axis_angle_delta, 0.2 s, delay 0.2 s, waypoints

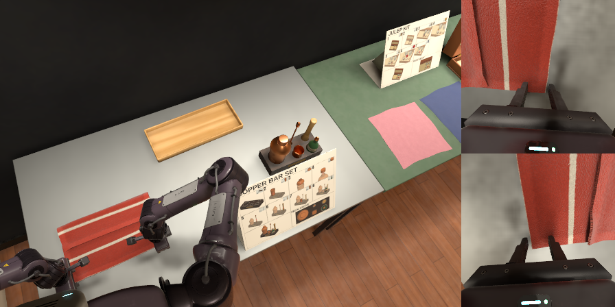R 355 -147 14, 7 0 -100, 100 1 7, 42. L 350 179 14, 7 0 -100, -100 -1 -7, 42. Base. Camera 13 -199 1260, 41 -25 -88, -42 -91 6

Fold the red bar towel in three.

right position: 0.1 -0.1 -0.2; rotation: 0.37 0.59 -0.72 0.1; gripper: 0.2
left position: 0.0 0.0 -0.3; rotation: 0.12 -0.34 -0.93 0.4; gripper: 0.2
base: 0.0 0.0 0.0
